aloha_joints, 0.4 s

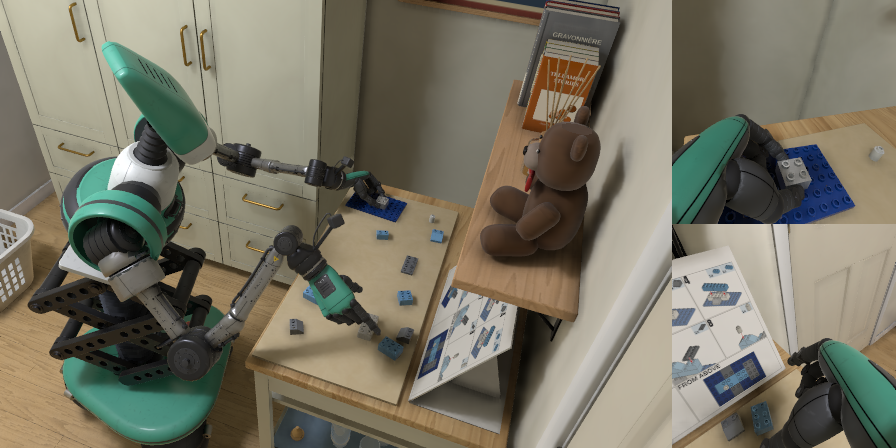R joints 59 28 -12 116 3 -104 92, 651 -285 153, 63 24 -74, 35 -94 -1, 72, tips 15 -12 123, 15 106 124, 6 44 75, -10 40 66, -21 39 60. L joints 51 38 -32 112 -2 -84 117, 679 245 32, 70 -23 -67, -37 -93 -7, 16, tips 18 -26 124, 15 -70 125, 6 -45 62, -10 -43 56, -22 -42 50. Torso joints 93. Base. Camera 602 -1079 1057, -3 76 -65, 100 7 5
[0.887, 0.669, -0.561, 1.960, -0.040, -1.461, 2.043, 0.17, 0.018, -0.026, 0.124, 0.015, -0.070, 0.125, 0.006, -0.045, 0.062, -0.010, -0.043, 0.056, -0.022, -0.042, 0.050, 1.031, 0.485, -0.214, 2.031, 0.056, -1.823, 1.613, 0.75, 0.015, -0.012, 0.123, 0.015, 0.106, 0.124, 0.006, 0.044, 0.075, -0.010, 0.040, 0.066, -0.021, 0.039, 0.060, 0.093, 0.000, 0.000, 0.000]

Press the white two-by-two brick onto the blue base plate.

[0.907, 0.675, -0.563, 1.970, -0.013, -1.467, 2.035, 0.28, 0.017, -0.016, 0.124, 0.015, -0.079, 0.125, 0.006, -0.044, 0.066, -0.010, -0.041, 0.059, -0.022, -0.041, 0.053, 1.031, 0.485, -0.214, 2.031, 0.056, -1.824, 1.612, 0.75, 0.015, -0.012, 0.123, 0.016, 0.106, 0.124, 0.006, 0.043, 0.075, -0.010, 0.040, 0.066, -0.021, 0.040, 0.061, 0.093, 0.000, 0.000, 0.000]
